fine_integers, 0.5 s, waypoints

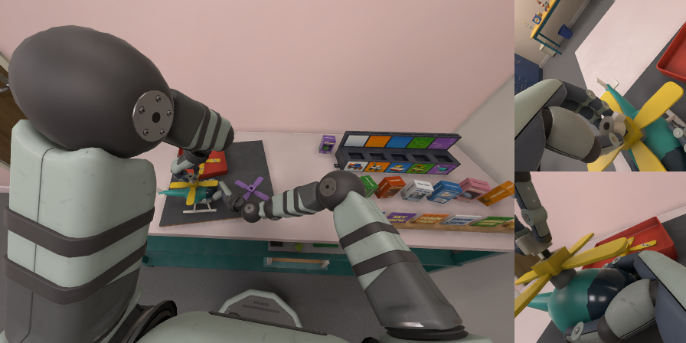R 450 254 73, -19 97 -17, 98 20 0, 66, tips 13 0 104, 17 77 106, 3 80 105, -10 76 102. L 444 274 160, 0 0 -100, 21 -98 0, 12, tips 13 -24 104, 21 -50 105, 5 -48 105, -9 -36 47. Base. Head 8 49. Camera 131 11 592, 65 9 -76, 14 -99 0
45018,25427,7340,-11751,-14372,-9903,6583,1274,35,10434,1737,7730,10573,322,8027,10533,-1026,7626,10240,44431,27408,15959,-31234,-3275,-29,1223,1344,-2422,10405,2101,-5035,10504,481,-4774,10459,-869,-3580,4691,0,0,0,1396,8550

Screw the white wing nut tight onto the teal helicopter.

44977,25504,7348,-11763,-14373,-9869,5125,1460,3128,10135,1619,5912,10555,340,7062,10516,-885,7188,10246,44670,27370,15773,-28457,13274,4,0,1329,-4412,9711,1860,-3959,10115,444,-3768,9969,-867,-3583,4684,0,9,-3,1391,8552
